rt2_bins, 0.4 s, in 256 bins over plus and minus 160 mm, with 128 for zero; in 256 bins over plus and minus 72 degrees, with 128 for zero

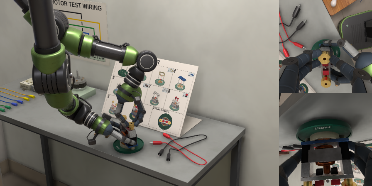R 434 -79 46, 79 -18 -59, 22 98 0, 83, tips 0 -51 145, 12 49 146, -12 50 146. L 431 -116 121, 0 -2 -100, -94 34 -1, 16, tips 0 17 145, 12 -16 146, -12 -16 146. Base. Camera -417 -1299 855, 55 73 -39, 79 -61 -4

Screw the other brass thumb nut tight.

0 128 128 128 128 128 128 116 128 128 128 128 128 128 128 128 128 130 129 127 128 128 43 253 128 128 128 128 128 128 128 128 128 128 128 128
